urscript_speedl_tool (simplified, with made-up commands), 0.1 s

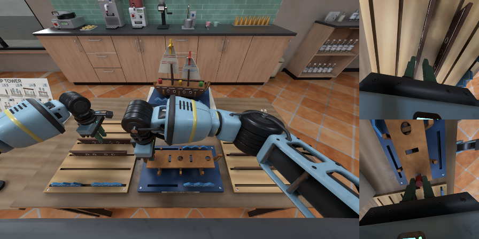R -108 439 223, 0 100 1, 0 1 -100, 19. L -371 488 341, 0 100 0, 0 0 -100, 19. Base. Head 0 47. Camera 546, 0 73 68, 100 0 0

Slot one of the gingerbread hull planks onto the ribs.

right: speedl(in_tool([-0.010, 0.000, 0.030, 0.00, 0.00, 0.00]), a=5)
right: rq_move(255)
left: speedl(in_tool([0.000, -0.010, 0.020, 0.00, 0.00, 0.00]), a=5)
left: rq_move(210)
set_base([0.000, 0.000, 0.00])
set_head([0.00, 0.00])
